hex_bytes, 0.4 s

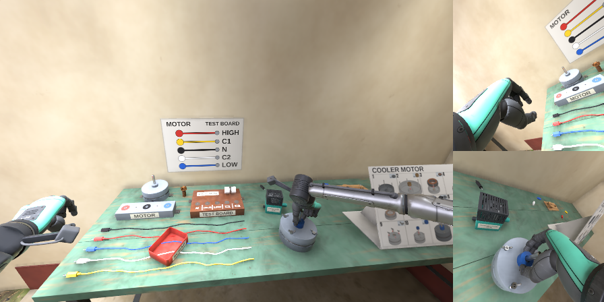R 275 460 472, 0 100 0, 70 0 71, 29, tips 15 25 124, 23 67 125, 6 70 124, -10 41 57, -21 40 52. L -419 339 343, -19 82 53, 28 57 -77, 9, tips 15 -29 125, 15 -63 125, 6 -44 74, -10 -40 66, -21 -39 60. Base. Camera 1369, 0 37 93, 100 -1 0

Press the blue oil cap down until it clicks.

7FA7F97F3800800800AAC7F56DC84F80E887818803884828800800800800800800800800800800800800E6D800800800800800800800800800800800800800800800800800800
